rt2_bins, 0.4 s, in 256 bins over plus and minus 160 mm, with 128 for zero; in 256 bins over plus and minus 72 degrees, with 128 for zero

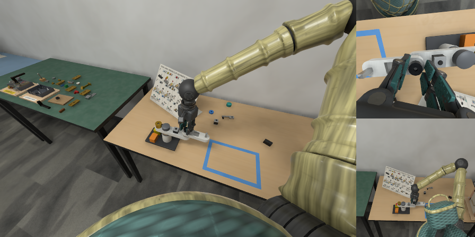R 556 -190 170, 1 0 -100, 85 52 1, 34. Base. Head -16 45. Camera 129 -23 697, 68 -19 -71, -27 -96 0

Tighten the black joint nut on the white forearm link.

0 128 128 128 128 128 197 180 128 128 128 128 128
